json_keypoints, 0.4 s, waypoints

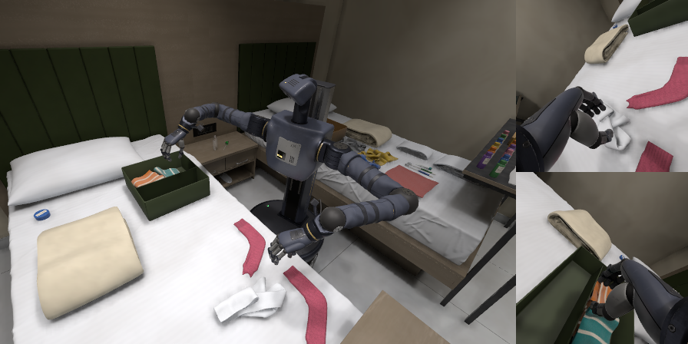R 462 -432 802, 12 -1 -99, 98 -13 12, 40, tips 15 19 124, 21 74 126, 4 74 125, -12 75 122, -28 77 109. L 558 266 750, 7 -9 -99, -67 73 -12, 39, tips 15 -20 124, 21 -74 125, 4 -74 125, -12 -75 122, -27 -77 109. Base. Camera 1055 478 1437, -68 -47 -56, -60 79 7
{"right": {"points": [447.2, -430.5, 921.5, 432.0, -428.1, 798.8, 491.2, -436.0, 806.0], "thumb": [15.3, 19.2, 124.5], "index": [20.9, 74.3, 125.5], "middle": [3.9, 74.4, 125.5], "ring": [-12.4, 74.7, 121.6], "little": [-27.6, 76.9, 109.2]}, "left": {"points": [548.9, 277.0, 869.7, 537.7, 287.8, 747.1, 577.4, 244.3, 753.9], "thumb": [15.1, -19.7, 124.2], "index": [20.7, -73.8, 125.3], "middle": [3.8, -74.2, 125.4], "ring": [-12.4, -74.5, 121.7], "little": [-27.1, -76.8, 109.5]}, "base": [0.0, 0.0, 0.000]}

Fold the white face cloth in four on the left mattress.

{"right": {"points": [481.3, -272.3, 905.8, 471.3, -287.4, 783.4, 531.1, -286.1, 793.3], "thumb": [15.4, 18.9, 124.5], "index": [20.9, 74.6, 125.5], "middle": [4.0, 74.5, 125.5], "ring": [-12.4, 74.8, 121.6], "little": [-27.5, 77.2, 109.2]}, "left": {"points": [589.6, 242.0, 789.6, 571.3, 258.4, 668.5, 614.5, 217.7, 671.0], "thumb": [14.9, -19.8, 124.2], "index": [20.7, -73.9, 125.2], "middle": [3.8, -73.6, 125.2], "ring": [-12.4, -74.3, 121.6], "little": [-27.0, -76.8, 109.5]}, "base": [0.1, 0.0, 0.000]}
